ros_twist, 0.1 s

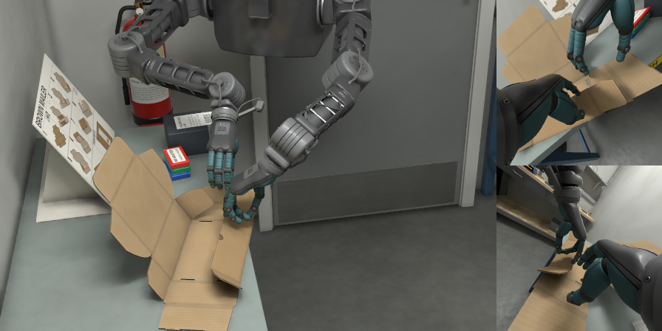R 642 75 901, 27 4 -96, 95 17 28, 63, tips 15 8 125, 21 86 125, 4 85 125, -13 86 121. L 720 151 869, 0 0 -100, -28 96 0, 15, tips 16 -44 122, 23 -99 125, 4 -50 124, -12 -69 122. Base. Camera 2157 675 1897, -81 -29 -51, -31 95 -5

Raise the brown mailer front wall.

right_twist: {linear: {x: 0.000, y: 0.000, z: 0.000}, angular: {x: 0.00, y: 0.00, z: 0.00}}
right_gripper: {position: 0.063}
right_thumb: {thumb_x: 0.000, thumb_y: 0.000, thumb_z: 0.000}
right_index: {index_x: 0.000, index_y: 0.000, index_z: 0.000}
right_middle: {middle_x: 0.000, middle_y: 0.000, middle_z: 0.000}
right_ring: {ring_x: 0.000, ring_y: 0.000, ring_z: 0.000}
left_twist: {linear: {x: 0.000, y: 0.000, z: 0.000}, angular: {x: 0.00, y: 0.00, z: 0.00}}
left_gripper: {position: 0.000}
left_thumb: {thumb_x: 0.000, thumb_y: 0.000, thumb_z: 0.000}
left_index: {index_x: 0.000, index_y: 0.000, index_z: 0.000}
left_middle: {middle_x: 0.000, middle_y: 0.000, middle_z: 0.000}
left_ring: {ring_x: 0.000, ring_y: 0.000, ring_z: 0.000}
cmd_vel: {linear: {x: 0.000, y: 0.000}, angular: {z: 0.00}}
